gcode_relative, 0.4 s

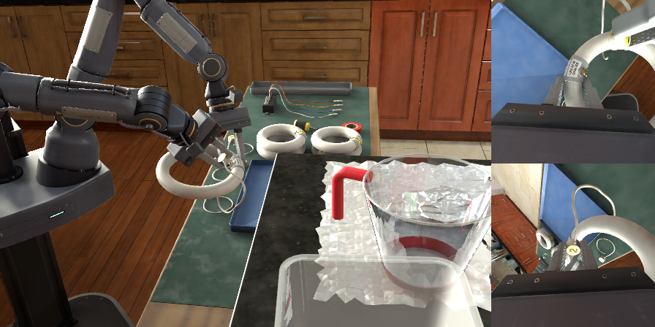R 454 381 226, -3 67 -74, -14 -74 -66, 24. L 398 445 172, 45 -12 -89, -17 -98 5, 33. Camera 1408 -173 824, -73 47 -49, 57 82 -6

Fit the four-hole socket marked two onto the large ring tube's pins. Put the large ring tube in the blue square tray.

T1 G91 G1 X-29.2 Y14.7 Z-12.6 A0.0 B0.0 C0.0 S0.2
T2 G91 G1 X0.0 Y0.0 Z0.0 A0.0 B0.0 C0.0 S0.0
